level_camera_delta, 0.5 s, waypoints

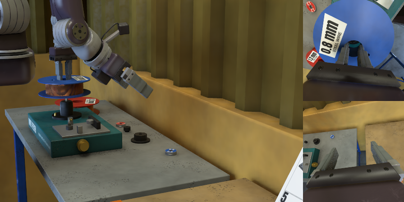R -40 225 1175, 63 64 45, 54 6 -84, 94. L -337 316 1809, 0 100 0, -79 0 -61, 27. Base. Camera 527, 0 22 98, 100 0 0

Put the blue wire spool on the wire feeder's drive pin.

R500500499500500500500 L504521501500498500521 B500500500
